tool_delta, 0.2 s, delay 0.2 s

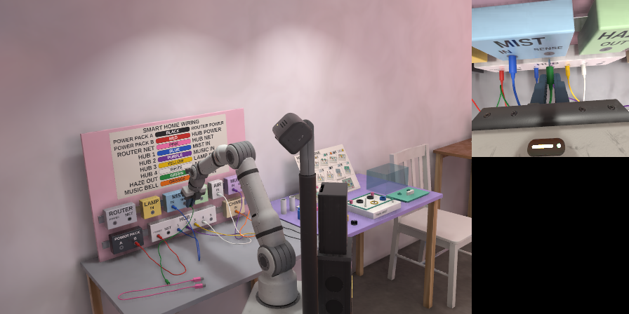R -268 738 2030, -32 85 43, 81 0 59, 12. Base. Camera 1691, -1 25 97, 100 6 0

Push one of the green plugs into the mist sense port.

R511501508500500500488 B500500500
